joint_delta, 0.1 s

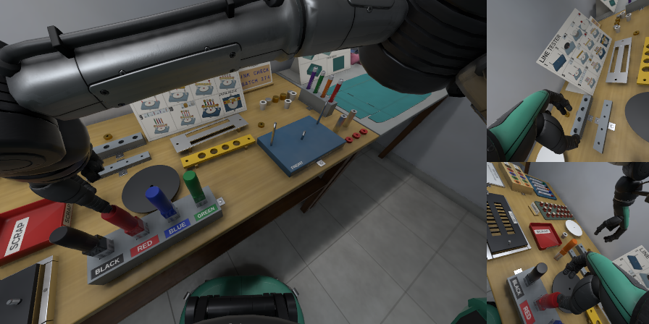R joints 122 -4 -91 106 79 -60 59, 294 243 174, -1 0 -100, 50 87 0, 38, tips 14 20 124, 24 73 125, 6 74 126, -10 40 66, -21 39 59. L joints 102 93 -74 108 93 -69 5, 486 420 206, 0 0 -100, -98 20 0, 47, tips 15 -16 124, 24 -78 125, 6 -78 125, -10 -40 66, -21 -39 59. Torso joints 188. Base. Camera 167 -3 427, 63 -2 -78, -3 -100 1

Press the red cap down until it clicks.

R495496480501485514510499t500501500i500500500m500499500r500500499l500500500 L499497499495500501498501t500500500i500500500m500500500r500500500l500500500 B500500500
